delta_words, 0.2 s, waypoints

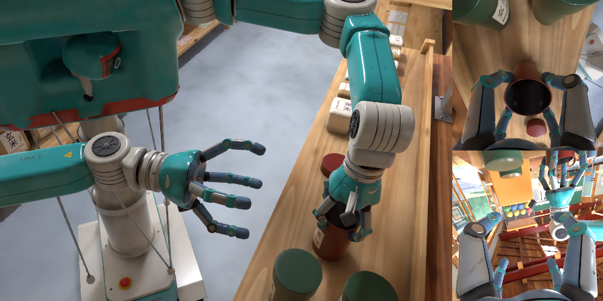R 42 365 309, 96 -1 -27, 15 -81 56, 106, tips 0 -60 123, 60 0 123, 0 60 123, -60 0 123. L 223 505 369, 0 100 0, -94 0 -34, 61, tips 0 38 123, 36 0 123, 0 -37 123, -37 0 123. Camera 599, 2 68 73, 100 -3 0

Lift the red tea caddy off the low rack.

R up 1 near 1 tipaway 0t500501500i500500500m500500500r500500500 L right 0 close 15t500474491i463500482m500537482r537500482
